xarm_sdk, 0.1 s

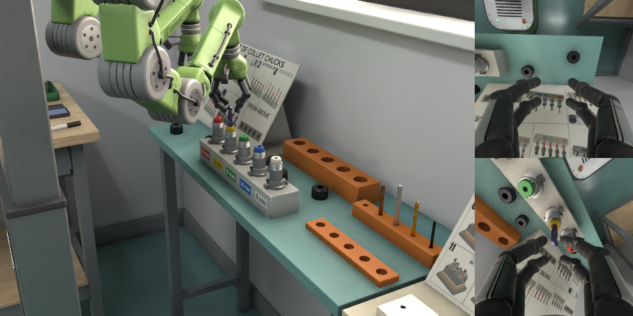R 433 135 193, 14 21 -97, -83 55 0, 20, tips 18 -18 147, 18 18 147, -18 17 147, -18 -17 147. L 441 423 187, 1 0 -100, 0 100 0, 42, tips 18 29 146, 18 -29 147, -18 -29 146, -18 29 146. Base. Camera -199 -1179 655, 41 83 -39, 89 -45 -1
right.set_servo_cartesian([433.3, 135.3, 192.6, -179.9, 15.0, -123.4])
right.set_gripper_position(131)
right.move_thumb(18.3, -17.5, 147.1)
right.move_index(18.4, 18.0, 146.6)
right.move_middle(-18.4, 17.1, 146.6)
right.move_ring(-18.4, -16.9, 146.7)
left.set_servo_cartesian([441.5, 423.2, 187.0, -179.8, 0.5, -179.8])
left.set_gripper_position(283)
left.move_thumb(18.5, 29.2, 146.5)
left.move_index(18.4, -28.8, 146.8)
left.move_middle(-18.4, -28.8, 146.1)
left.move_ring(-18.4, 28.6, 146.3)
base.move(0.0, 0.0, 0.0)

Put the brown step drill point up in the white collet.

right.set_servo_cartesian([435.4, 129.4, 219.9, -179.9, 14.9, -123.5])
right.set_gripper_position(133)
right.move_thumb(18.3, -17.6, 147.1)
right.move_index(18.4, 17.9, 146.5)
right.move_middle(-18.4, 16.9, 146.2)
right.move_ring(-18.4, -17.6, 146.7)
left.set_gripper_position(281)
left.move_thumb(18.6, 29.5, 146.7)
left.move_index(18.4, -28.7, 146.9)
left.move_middle(-18.4, -28.1, 146.1)
left.move_ring(-18.4, 28.7, 146.2)
base.move(0.1, 0.2, 0.0)
